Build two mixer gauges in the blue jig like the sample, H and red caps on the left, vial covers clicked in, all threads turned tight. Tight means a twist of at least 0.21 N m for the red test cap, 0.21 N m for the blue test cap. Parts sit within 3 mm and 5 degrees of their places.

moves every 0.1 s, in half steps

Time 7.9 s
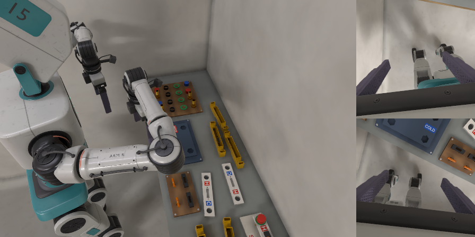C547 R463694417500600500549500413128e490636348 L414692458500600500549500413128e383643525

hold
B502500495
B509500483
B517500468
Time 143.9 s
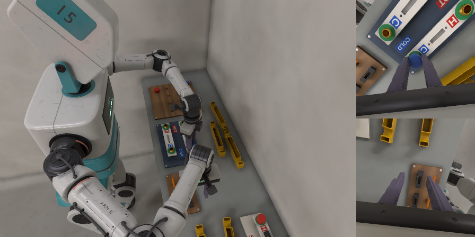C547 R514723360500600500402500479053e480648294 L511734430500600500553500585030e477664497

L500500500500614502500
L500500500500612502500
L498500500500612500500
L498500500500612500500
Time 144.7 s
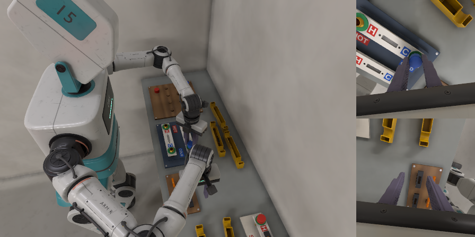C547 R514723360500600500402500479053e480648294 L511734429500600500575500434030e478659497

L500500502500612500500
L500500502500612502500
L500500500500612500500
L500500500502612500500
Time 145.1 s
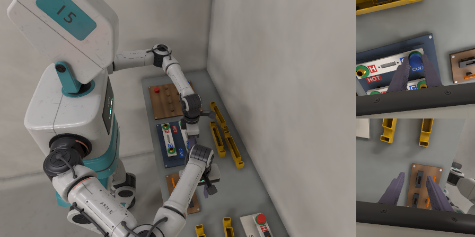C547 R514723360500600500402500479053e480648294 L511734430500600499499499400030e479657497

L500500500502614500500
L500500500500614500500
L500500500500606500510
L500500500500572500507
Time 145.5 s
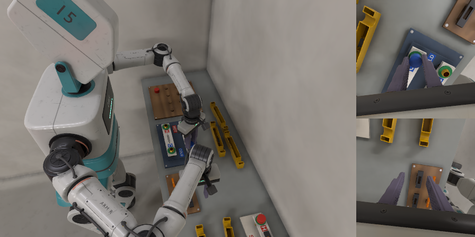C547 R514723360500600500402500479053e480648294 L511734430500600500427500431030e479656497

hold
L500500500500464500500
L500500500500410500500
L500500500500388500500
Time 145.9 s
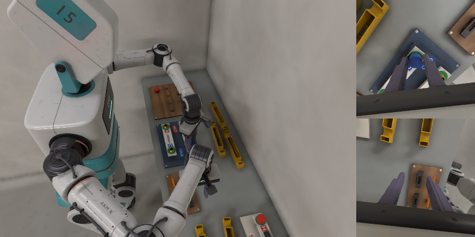C547 R514723360500600500402500479053e480648294 L511734429500600500458500409037e479656497

L500500502500384500500e500500500
L500500502500384500500
L500500500500386500500
L500500500500386500500
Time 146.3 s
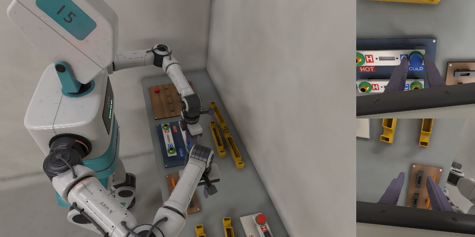C547 R514723360500600500402500479053e480648294 L511734430500600500544500410037e479657497

L500500500500384500500
L500500500500384502500
L500500500500384502500
L500500498500386500500
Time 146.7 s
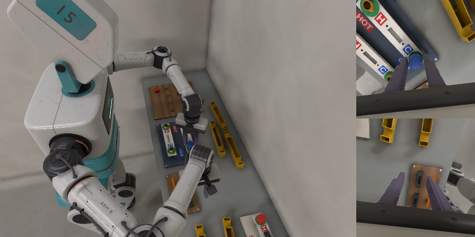C547 R514723360500600500402500479053e480648294 L511734430499600500598500478037e478659497

L500500500500386500500
L500500500500384500500
L500500500502384500500
L500500500502386500500
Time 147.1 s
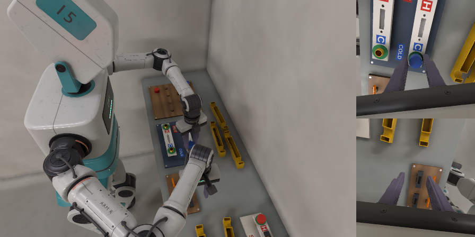C547 R514723360500600500402500479053e480648294 L511734430499600500579500561037e478662497

L500500500500386500500
L500500500500384500500
L500500500500384500500
L500500500500386500500
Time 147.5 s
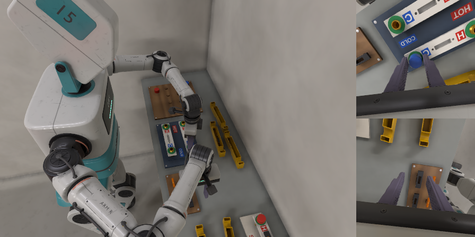C547 R514723360500600500402500479053e480648294 L511734430500600500502500600037e477665497

L500500500500386500500
L500500500502384500500
L500500500502384500500
L500500500500386500500e498508500
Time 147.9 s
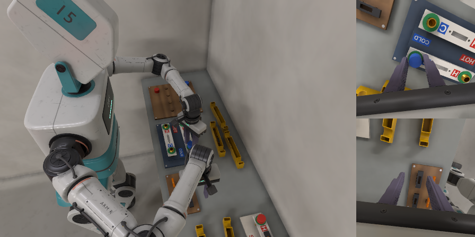C547 R514723360500600500402500479053e480648294 L511734430500600500424500565037e476669496

L500500500500386500463
L500500500500384500500
L500502500500392500500
L500500500500434500500
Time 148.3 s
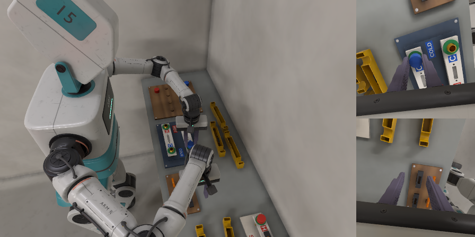C547 R514723360500600500402500479053e480648294 L511734430500600499401500490030e475671496

hold
L500500500
L500500500500500500500
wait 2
L500500500500548500500
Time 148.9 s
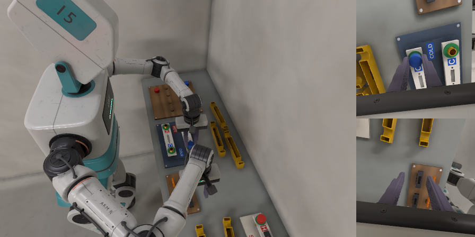C547 R514723360500600500402500479053e480648294 L511734430500600499400500491030e475672496

L500500500500598500500
L500500500500612500500
L500500500500614500500
L498500500500614500500
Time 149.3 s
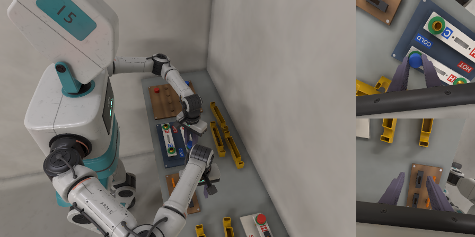C547 R514723360500600500402500479053e480648294 L511734430500600500429500570030e476668496

L498500500500614500500
L498500500500614500500
L498500500500614500500
L498500500500614500500
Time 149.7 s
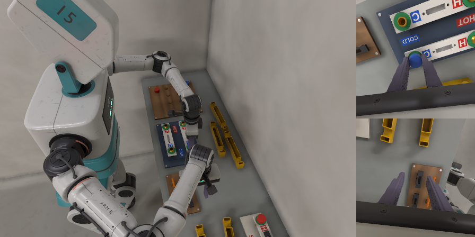C547 R514723360500600500402500479053e480648294 L511734430500600500508500600030e477665497

L498500500500614502500
L498500500500614502500
L498500500500614502500
L498500500500614502500
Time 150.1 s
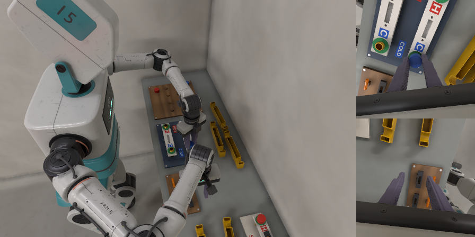C547 R514723360500600500402500479053e480648294 L511734430500600500582500558030e478662497

L498500500500614502500
L498500502500614502500
L500500502500614502500
L500500502500614502500
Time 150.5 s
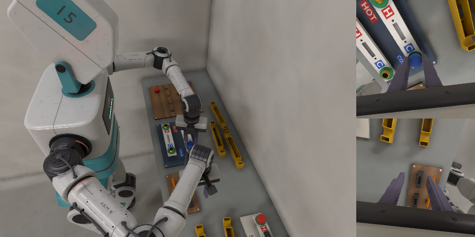C547 R514723360500600500402500479053e480648294 L511734429500600500597500474030e478660497

L500500502500614500500
L498500500500614500500
L500500500500614500500
L500500500500614500500
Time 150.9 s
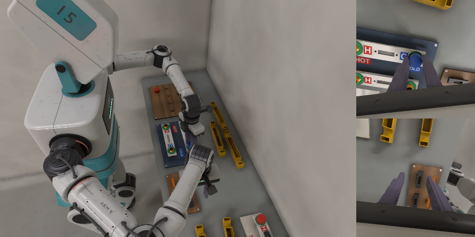C547 R514723360500600500402500479053e480648294 L511735430500600499542499409030e478658497

L500500500500614500500
L500500500502614500500
L500500500502614500500
L500500500500614500500
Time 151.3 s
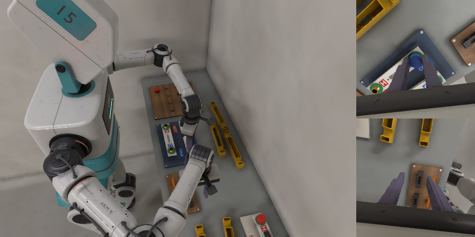C547 R514723360500600500402500479053e480648294 L511735430500600500467500405030e479656497

L500500500500608500510
L500500500500574500507
hold
L500500500500464500500
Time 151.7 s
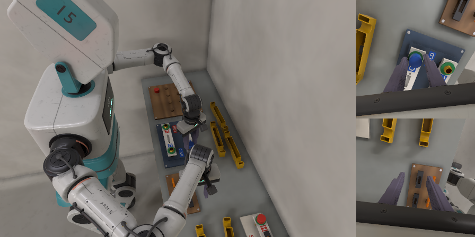C547 R514723360500600500402500479053e480648294 L511735430500600500426500433037e479656497

L500500500500410500500e500498500
L500500500500388500500
L500500500500384500500
L500500500500384500500
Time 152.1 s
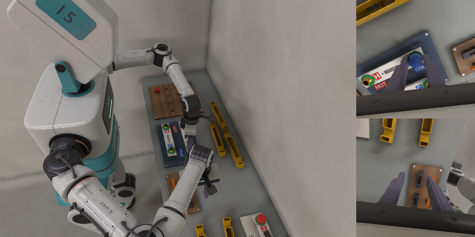C547 R514723360500600500402500479053e480648294 L511735430500600500501500400037e479656497

L500500500500386500500
L500500502500386500500
L500500500500384500500
L500500500500384502500
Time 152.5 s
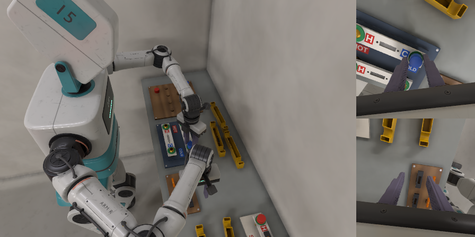C547 R514723360500600500402500479053e480648294 L511735430500600500578500437037e478658497

L500500500500384502500
L500500500500384500500
L500500500500386500500
L500500500500386500500
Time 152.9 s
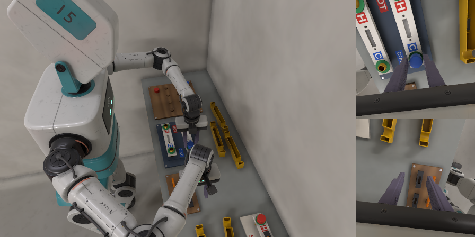C547 R514723360500600500402500479053e480648294 L511735430500600499598500521037e478661497

L500500500502384500500
L500500500502384500500
L500500500500386500500
L500500500500386500500
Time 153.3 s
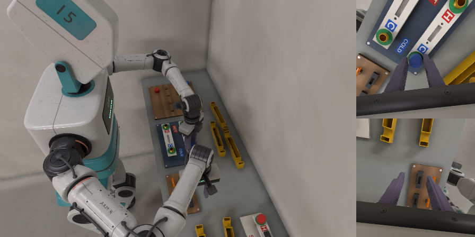C547 R514723360500600500402500479053e480648294 L511735430499600500546500589037e477664497

L500500500500384500500
L500500500500384500500e498506502
L500500500500386500500
L500500500502386500500
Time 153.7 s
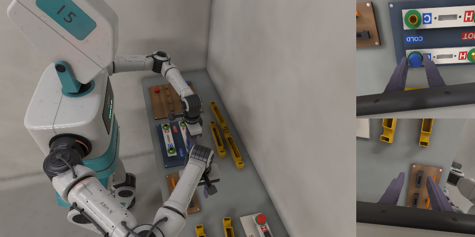C547 R514723360500600500402500479053e480648294 L511734430500600499460500592037e477666497

L500500500502386500500
L500500500500384500500
L500500500500384500463
L500502500500386500500
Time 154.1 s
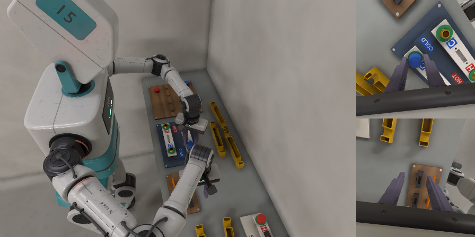C547 R514723360500600500402500479053e480648294 L511735430500600500404500527037e476670496

L500500498500394500500
L498500500500434500500
L500500500500478500500
hold
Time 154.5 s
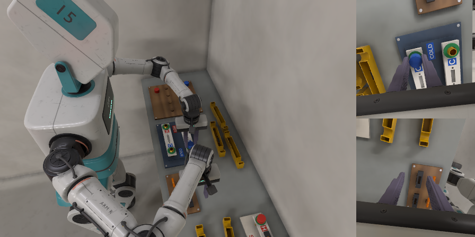C547 R514723360500600500402500479053e480648294 L511735430500600499401500487030e475672496

hold
hold
hold
L500500500500548500500
L500500500500596500500
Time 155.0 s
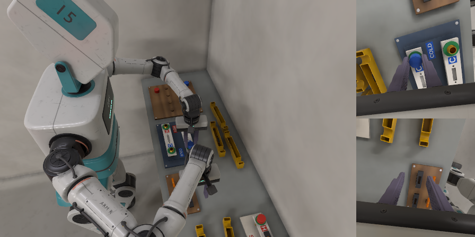C547 R514723360500600500402500479053e480648294 L511735430500600500400500502030e475671496

L500500500500612500500
L500500500500614500500
L500500500500614500500
L500500500500614500500
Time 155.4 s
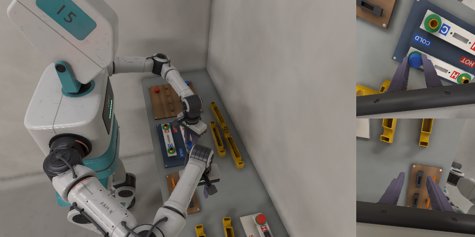C547 R514723360500600500402500479053e480648294 L511735430499600500437500578030e477668496

L500500500498614500500
L500500500498614500500
L500500500500614500500
L500500500500614500500
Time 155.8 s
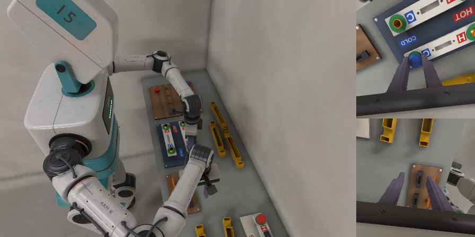C547 R514723360500600500402500479053e480648294 L511735430500600500519500598030e477665497

L500500500498614500500
L498500500498612500500
L498500500500612500500
L500500500500614500500
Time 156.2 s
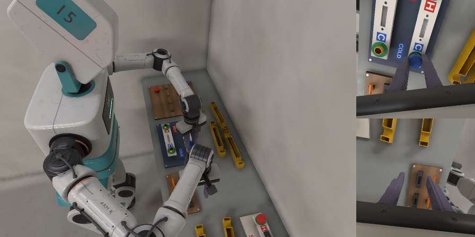C547 R514723360500600500402500479053e480648294 L511735430500600500587500549030e478662497

L500500500500614502500
L500500500500614502500
L498500500500614500500
L498500500500614500500
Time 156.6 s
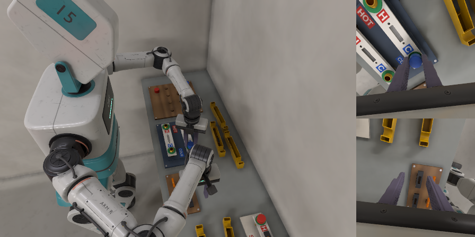C547 R514723360500600500402500479053e480648294 L511735430500600500593500464030e478660497

L498500500500614500500
L500500500500614502500
L500500500500614502500
L500500500500614500500
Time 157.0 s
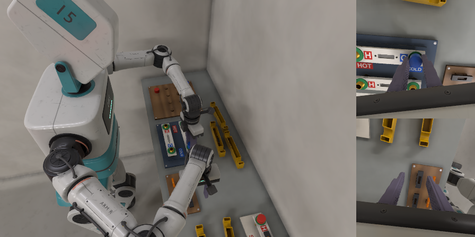C547 R514723360500600500402500479053e480648294 L511735430500600500532500405030e479658497

L498500500500614500500
L498500500500614500500
L500500500500614500500
L500500500500608500510
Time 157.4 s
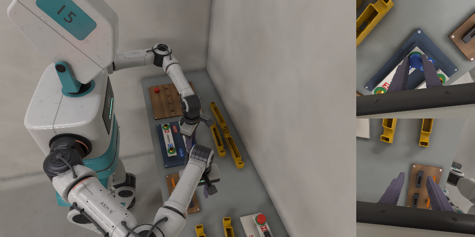C547 R514723360500600500402500479053e480648294 L511735430500600500448500415030e479656497

L500500500500574500507
hold
L500500500500464500500
L500500500502410500500e500500500
